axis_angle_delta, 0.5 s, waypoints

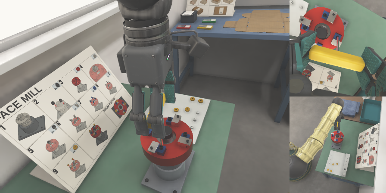R 742 183 277, 0 0 -100, 3 100 0, 83. Base. Camera 658 434 522, 30 -73 -61, -95 -28 -14

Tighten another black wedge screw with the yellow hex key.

position: -0.3 0.0 0.0; gripper: 7.3
base: 0.0 0.0 0.0
